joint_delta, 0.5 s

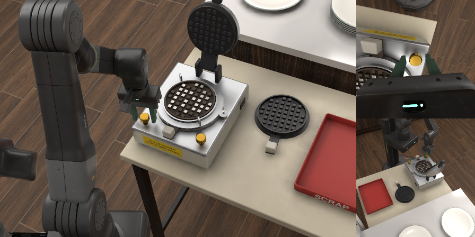R joints 5 33 106 0 42 4, 443 -101 866, 0 0 -100, 17 98 0, 46. Torso joints 423. Base. Camera -493 -367 2047, 61 11 -78, 6 -99 -9

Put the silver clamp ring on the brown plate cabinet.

R511457494510535812480 B500500500
